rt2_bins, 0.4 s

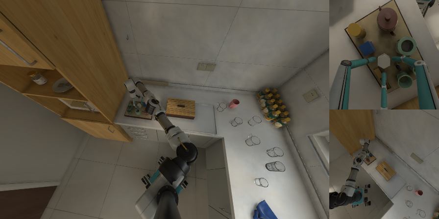R 727 -334 68, -11 0 -99, 41 91 -5, 55, tips 0 -34 200, 30 16 200, -29 16 199. Base. Head -46 59. Camera 52 -56 1076, 36 -37 -86, -72 -70 0

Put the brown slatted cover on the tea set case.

0 111 115 156 129 127 139 174 128 128 128 128 128 128 128 128 128 128 128 128 128 128
